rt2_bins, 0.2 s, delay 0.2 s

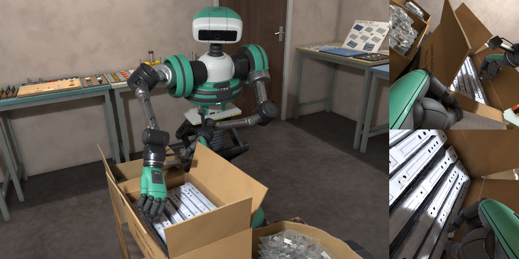R 648 -563 899, -13 -42 -90, 99 -4 -13, 0, tips 15 40 124, 21 66 126, 6 44 74, -10 41 66, -22 39 60. L 447 -361 923, 15 -97 -21, -98 -18 11, 0, tips 15 -43 124, 17 -52 126, 7 -45 63, -10 -43 56, -22 -42 51. Base. Camera 1391 -742 1483, -83 38 -40, 44 90 -5

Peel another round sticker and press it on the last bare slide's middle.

0 128 128 128 128 128 128 251 128 128 128 128 129 128 128 128 128 128 128 128 128 128 128 128 128 128 128 128 128 255 128 128 128 128 128 128 128 128 128 128 128 128 128 128 128 128 128 128
